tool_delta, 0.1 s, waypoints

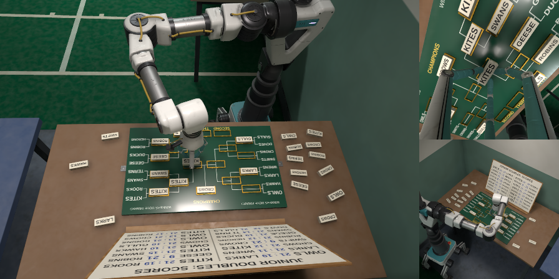R -2 893 422, 0 100 -2, -6 2 100, 25, tips 0 -21 199, 14 11 198, -14 11 198. Base. Camera 1743, 7 87 50, 100 -8 0

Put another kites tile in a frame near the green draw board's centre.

R495498507499500500485t500507498i497495499m503495499 B500500500
